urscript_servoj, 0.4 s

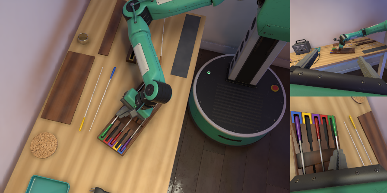R joints 40 64 -40 103 -148 101 36, 580 -566 42, 21 -60 -77, -29 -79 53, 2. L joints 57 13 -18 78 -69 85 -70, 662 43 307, -17 -98 -7, -93 18 -33, 110. Torso joints 586. Camera 1016 -390 1132, -44 -9 -90, -25 97 3
servoj([0.6904, 1.1186, -0.7066, 1.8054, -2.5906, 1.7613, 0.6345]) # right
rq_move(249) # right
servoj([0.9874, 0.2340, -0.3201, 1.3659, -1.2120, 1.4908, -1.2210]) # left
rq_move(0) # left
set_torso([0.586])

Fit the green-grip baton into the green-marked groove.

servoj([0.6863, 1.1191, -0.7065, 1.8075, -2.5904, 1.7590, 0.6382]) # right
rq_move(255) # right
